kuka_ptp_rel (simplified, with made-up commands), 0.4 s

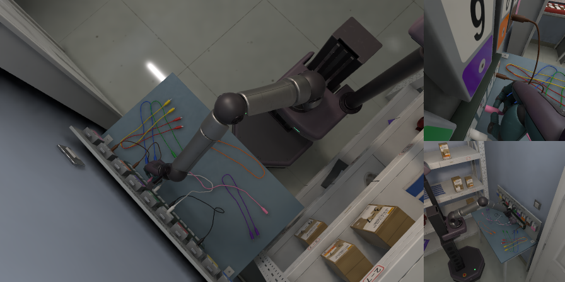R joints 21 65 17 70 108 -35 -39, 727 -176 80, 45 20 -87, 2 -98 -21, 0, tips 16 36 106, 18 58 108, 7 45 63, -10 43 56, -22 42 52. Torso joints 746. Base. Camera 570 37 1497, -10 -11 -99, -74 68 0

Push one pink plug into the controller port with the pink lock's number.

PTP_REL {A1 -0.21, A2 1.47, A3 1.00, A4 -3.01, A5 0.97, A6 -1.39, A7 -2.04}
SET_index({index_x 0.2, index_y -1.1, index_z -0.9})
SET_little({little_x -1.0, little_y 0.8, little_z -0.9})
SET_base({forward -0.3, left 0.0, turn_left -0.04})
